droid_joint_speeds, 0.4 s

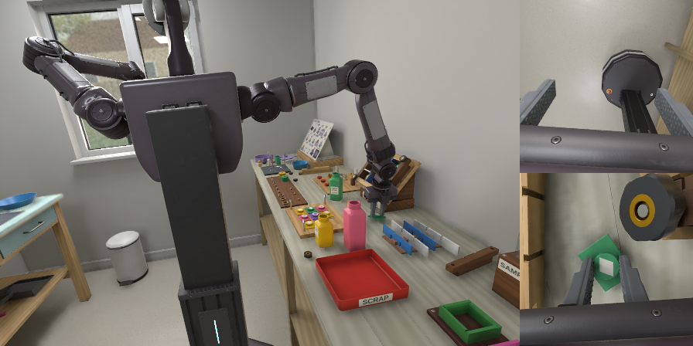R joints 22 104 -101 84 1 18 -87, 150 -666 34, 20 -2 -98, -10 -99 0, 27. L joints -27 138 40 111 -74 39 144, 443 255 406, 0 0 -100, 0 -100 0, 110. Torso joints 871. Base. Camera -751 -105 552, 95 -10 -30, -14 -99 -10

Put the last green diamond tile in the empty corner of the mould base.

[0.05, 0.62, 0.25, 0.44, -0.34, 0.16, -0.12, 0.79, -0.01, 0.01, 0.00, 0.00, 0.00, 0.00, 0.00, 0.00, 0.001, 0.000, 0.000, 0.000]
